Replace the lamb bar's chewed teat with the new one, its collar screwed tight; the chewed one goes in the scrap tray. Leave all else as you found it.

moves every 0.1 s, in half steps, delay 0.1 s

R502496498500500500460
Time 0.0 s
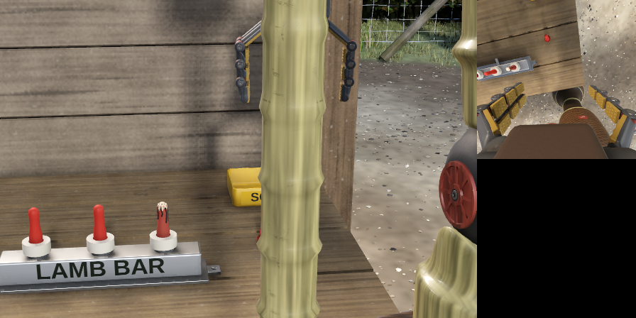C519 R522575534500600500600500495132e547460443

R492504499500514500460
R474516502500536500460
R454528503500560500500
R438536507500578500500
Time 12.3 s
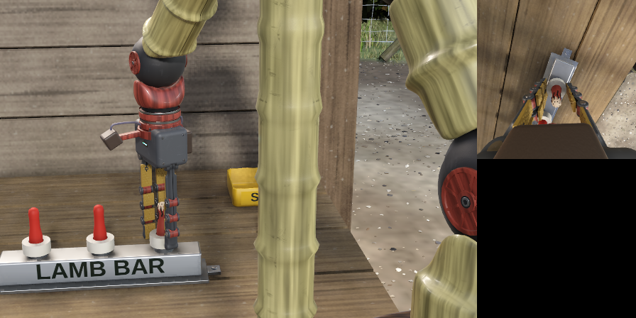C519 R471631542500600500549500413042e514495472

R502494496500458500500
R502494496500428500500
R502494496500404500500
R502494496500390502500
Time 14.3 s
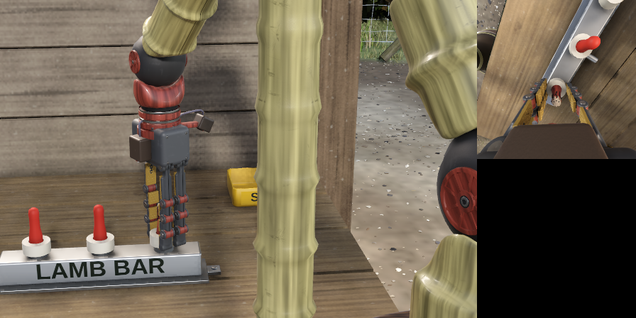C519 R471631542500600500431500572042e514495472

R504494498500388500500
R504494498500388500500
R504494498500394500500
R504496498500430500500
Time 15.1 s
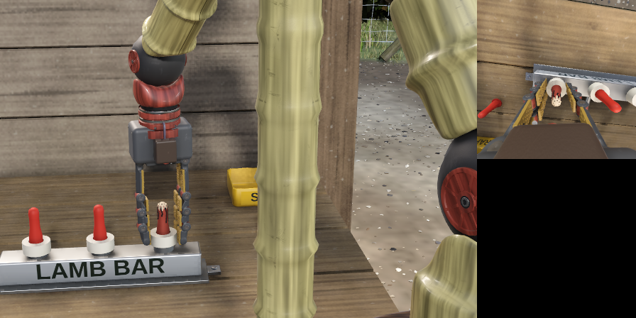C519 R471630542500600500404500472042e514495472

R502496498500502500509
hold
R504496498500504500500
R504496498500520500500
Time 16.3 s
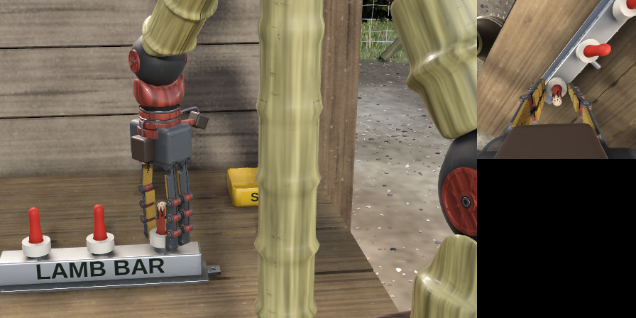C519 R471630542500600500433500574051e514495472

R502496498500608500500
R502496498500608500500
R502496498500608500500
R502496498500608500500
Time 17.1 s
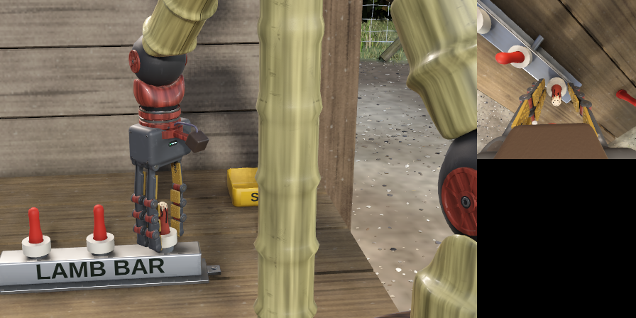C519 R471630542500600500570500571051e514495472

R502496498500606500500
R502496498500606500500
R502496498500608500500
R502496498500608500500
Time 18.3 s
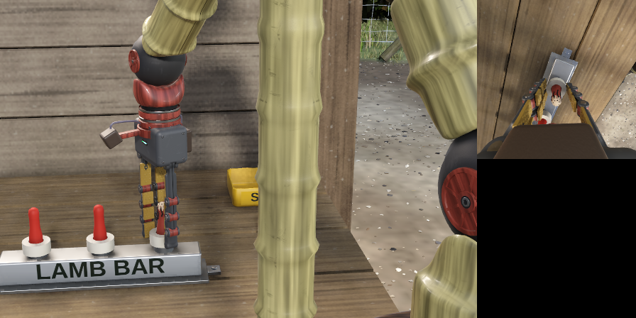C519 R471630542500600500549500413042e514495472

R502496498502496500500
R502496498502480500500
R502496498500460500492
R502496498500428500500
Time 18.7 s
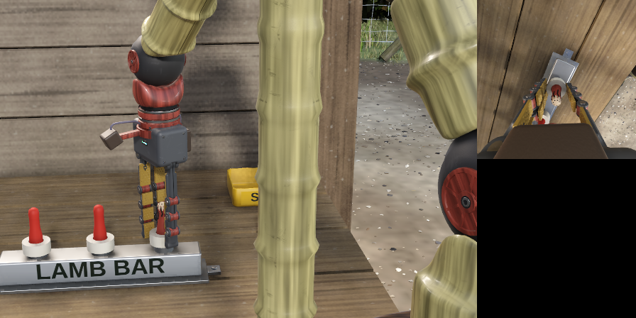C519 R471630542500600500557500418042e514495472

R504496498500404500500
R502496498500392502500
R502496498500390500500
R502496498500388500500
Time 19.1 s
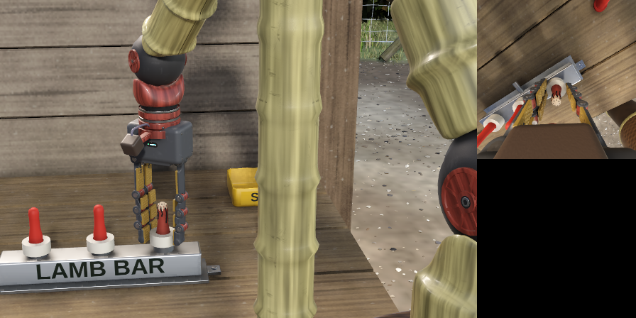C519 R471630542500600500595500470042e514495472

R502496498500388500500
R502496498500388500500
R502496498500388500500
R502496498500388500500
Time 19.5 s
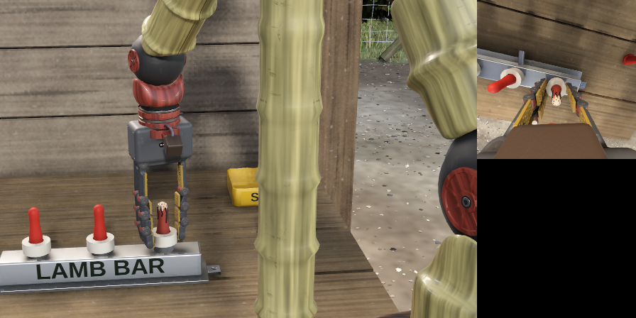C519 R471630542500600500589500546042e514495472

R502496498500388500500
R502496498500388500500
R502496496500388500500
R502496496500388500500
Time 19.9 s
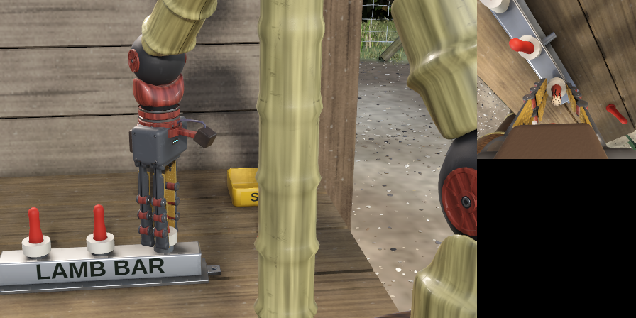C519 R471630542500600500531500595042e514495472

R502496496500388500500
R502496496500388500500
R502496496498388500500
R502496496498388500500
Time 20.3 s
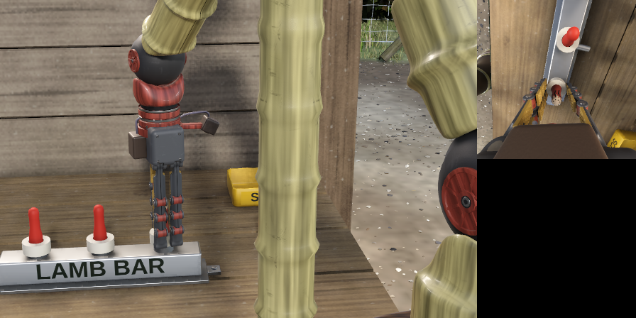C519 R471630542500600501454499589042e514495472

R502496496500388500500
R504496496500388500500
R504496496500388500500
R504496496500388500500
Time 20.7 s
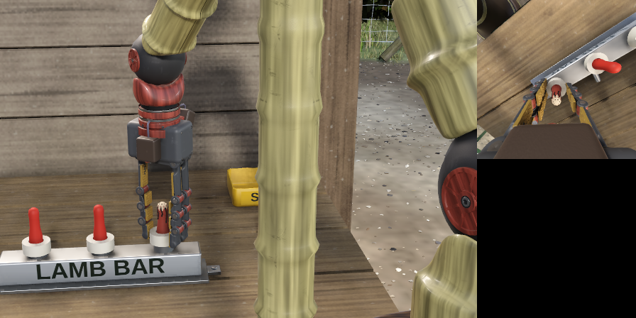C519 R471630542500600500405500531042e514494472

R504496496500396500500
R504496496500432500500
hold
hold
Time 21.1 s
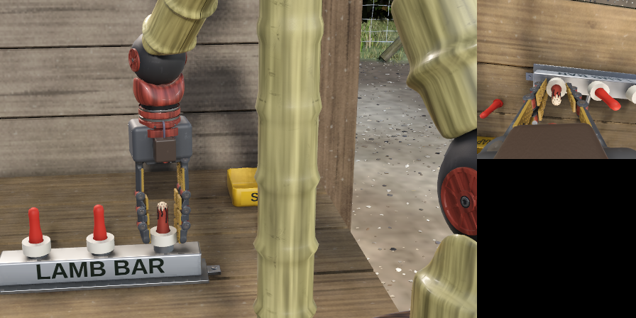C519 R471630542500600501404500472042e514494471

Re491508515
hold
hold
hold
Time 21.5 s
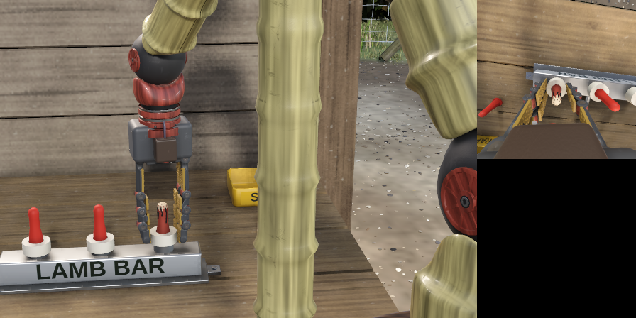C519 R471630542500600501404500472042e514494472

R504496496500502500510
R504496496498502500509
hold
R504496496500504500500
R504496496500520500500
R502494500500542500500
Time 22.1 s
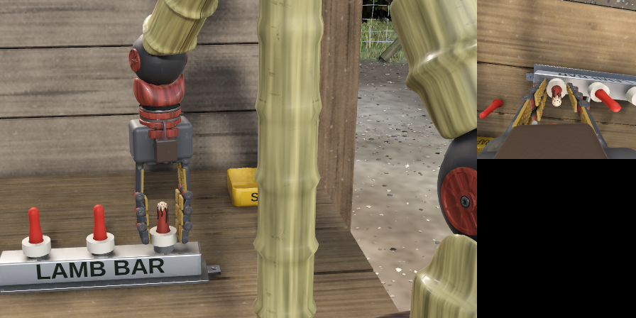C519 R471630542500600500404500473046e514494472

R500496502500572500500
R500498500500594500500
R502498498500606500500
R502496496500608500500
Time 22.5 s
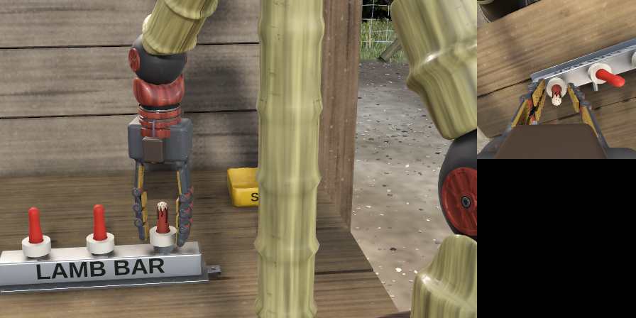C519 R471630542500600500404500526051e514494472

R502494496500608500500
R502496498500608500500
R502496500500608500500
R502496498500608500500
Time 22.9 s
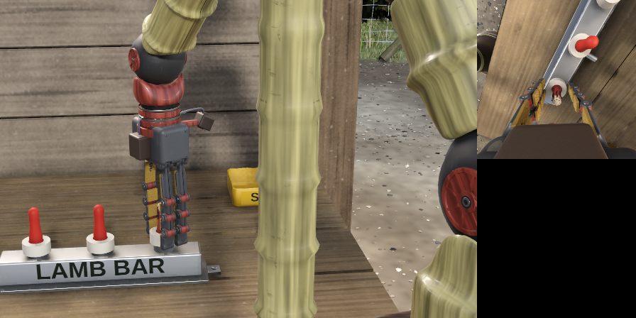C519 R471630542500600500448500586051e514494472

R502496498500608500500
R504496498500606500500
R504496498500606500500
R502496498500608500500
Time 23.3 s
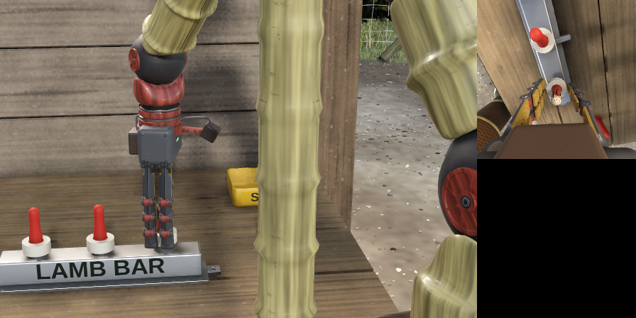C519 R471630542500600500520500598051e514494472

R502496498500608500500
R502496498500608500500
R502496498500608500500
R502496498500608500500
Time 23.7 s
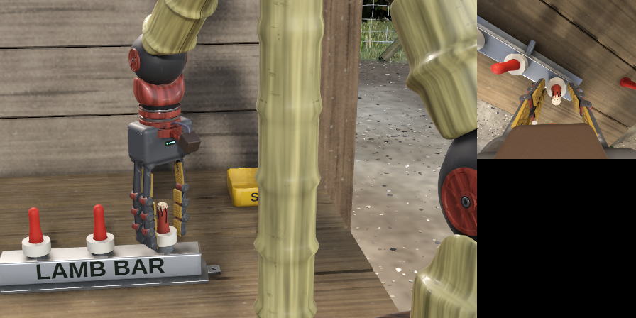C519 R471630542500600500582500557051e514494472

R502496498500608500500
R502496498500608500500
R502496496500608500500
R502496496500608500500
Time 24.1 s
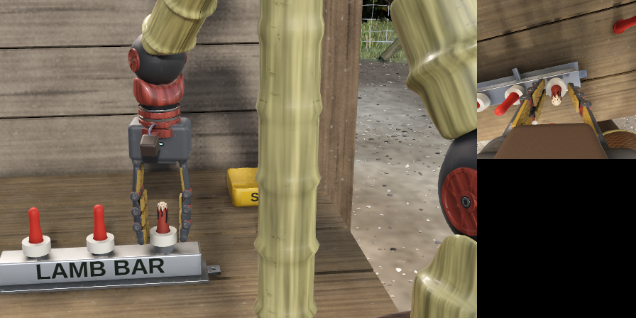C519 R471630542500600500599500485051e514494472

R502496498500608500500
R502496498500602500484
R502496498500580500500
R502496498500554500500
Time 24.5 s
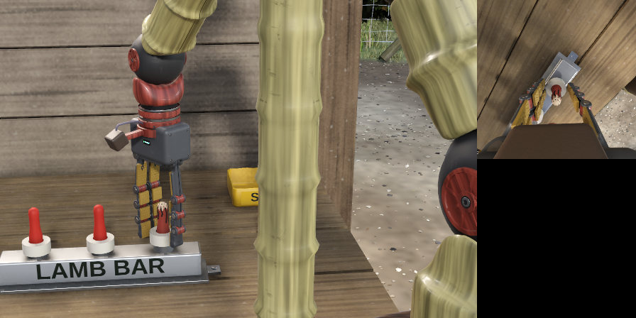C519 R471630542500600500564500423051e514495472

R502494498502528500500
hold
hold
R502496498500496500500
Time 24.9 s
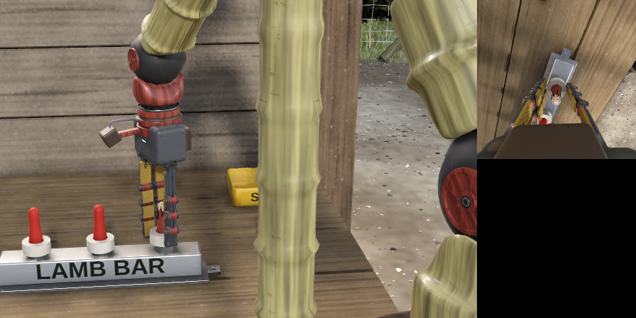C519 R471630542500600500549500413042e514494472

R502496498500480500500
R502496498500458502500
R502496498500428502492
R502496498500404500500
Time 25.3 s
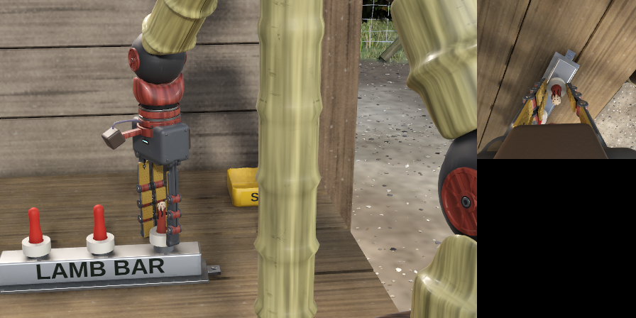C519 R471630542500600500565500424042e514494472

R502494498500392500500
R502494498500388500500
R502494498500388500500
R502494498500388500500
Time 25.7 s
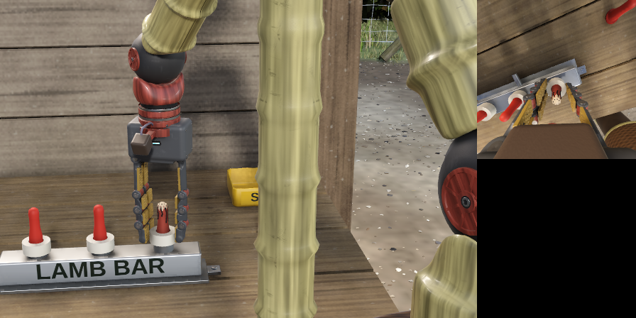C519 R471630542500600500599500489042e514494472

R502494498500388500500
R502492498500388500500
R502492496500388500500
R502492496500388500500
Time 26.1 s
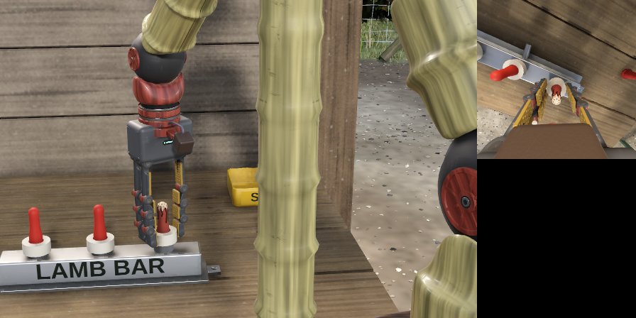C519 R471629542500600500578500562042e514494472

R502492496500388500500
R502492496500388500500
R502492496500388500500
R502492496500388500500
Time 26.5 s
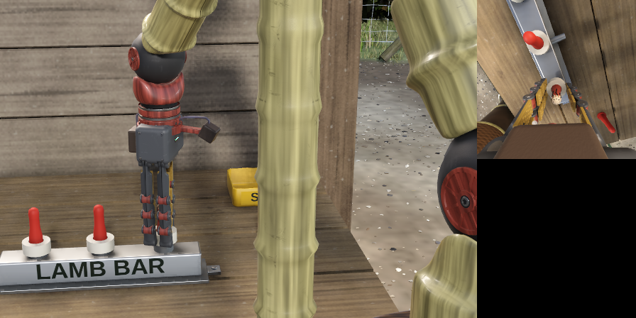C519 R471629542500600501511500599042e514494471

R502492496500388500500
R502492496500388500500
R502492496500388500500
R504492496500390500500
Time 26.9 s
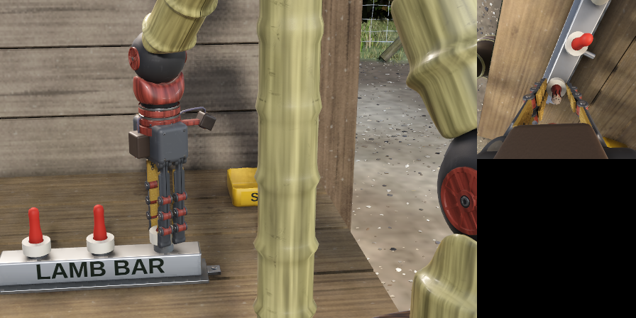C519 R471629542500600500446500584042e514494471

R504492496500390500500
R504492496500388500500
R502492496500388500500
R502492496500394500500
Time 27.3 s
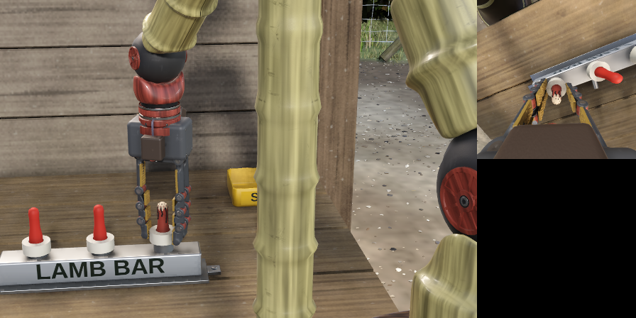C519 R471629542500600500401500512042e514494471

R502492498500432500500
R504498498500472500500
hold
hold
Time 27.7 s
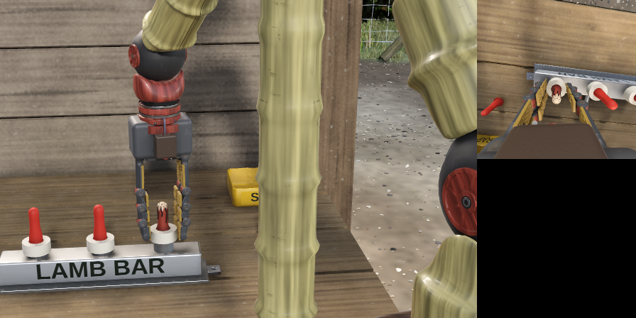C519 R471629542500600500404500472042e514494471

hold
hold
R502494498
R502494496
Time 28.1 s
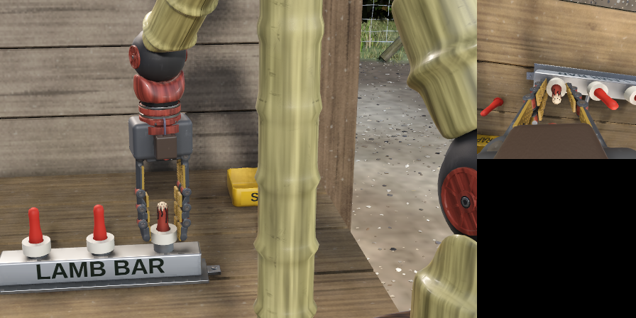C519 R471629542500600500404500472042e514494471

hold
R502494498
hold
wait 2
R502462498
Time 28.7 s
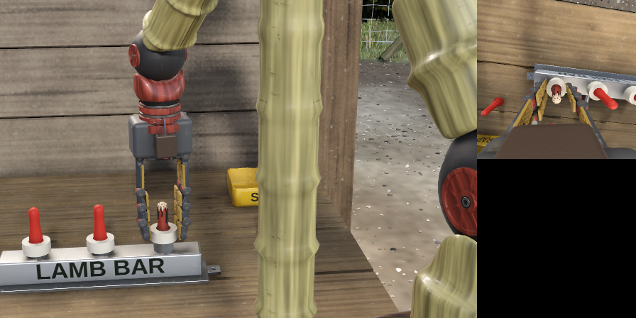C519 R471628542500600500404500472042e514494471

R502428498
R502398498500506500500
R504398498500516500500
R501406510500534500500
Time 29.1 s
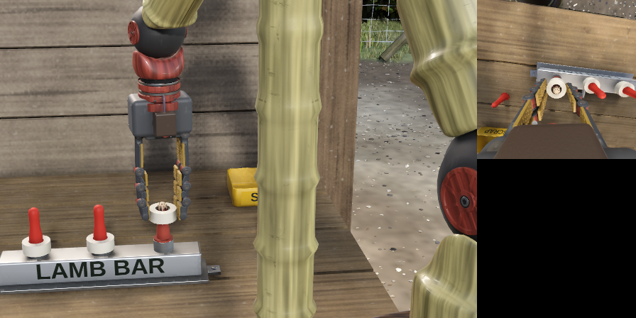C519 R471617542500600500404500474043e517488467

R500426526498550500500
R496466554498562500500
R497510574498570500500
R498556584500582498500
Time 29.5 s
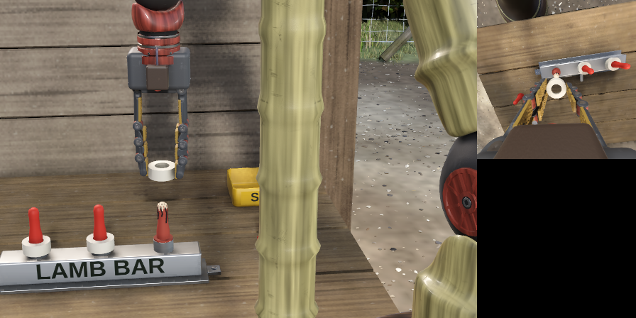C519 R471603545500600500400500499042e518484467

R498586580502594500500
R498608560502600500500
R501618540504600502500
R502616522504594500500
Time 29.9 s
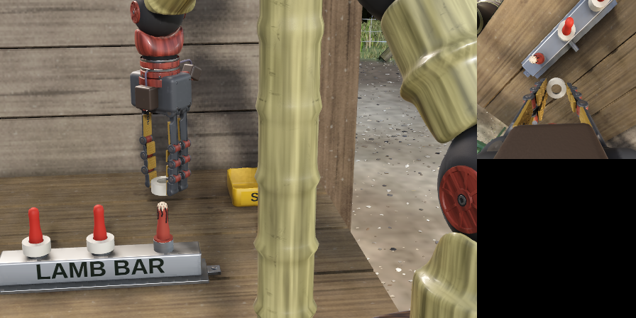C519 R470619563500600498422501562042e515501481

R503608510504582500500
R502584502502554500500
R502558498502526502500
R502526498
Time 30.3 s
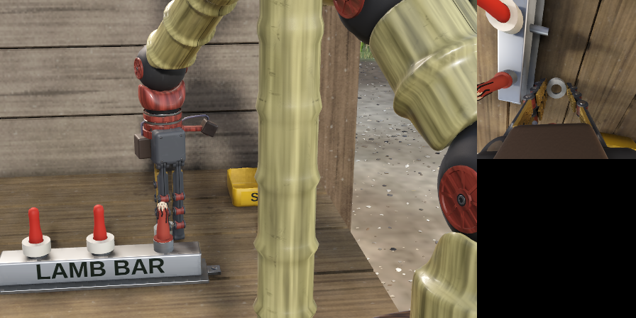C519 R470641567501600499467501594042e512516487

R502506496500500500511
R502496498500500500500
R500496498
hold
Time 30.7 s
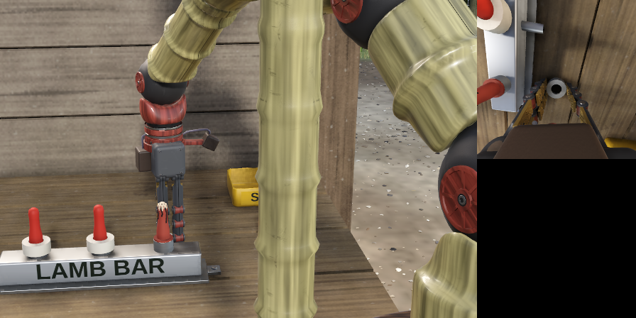C519 R470644567500600500470500595043e512518488

hold
hold
hold
hold
R502462498504520502500
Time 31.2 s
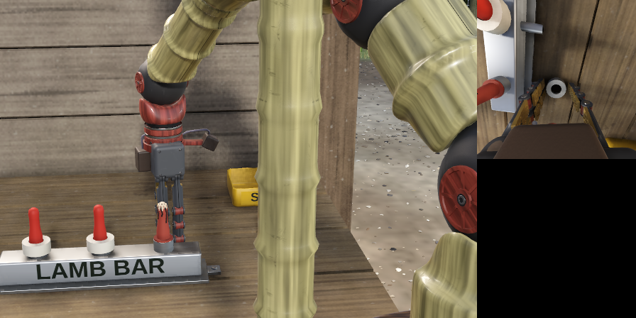C519 R470644567500600500470500595053e511518488

R502426496508544505500
R501386490513566513500
R504376478515576519479
R505372462518582523500
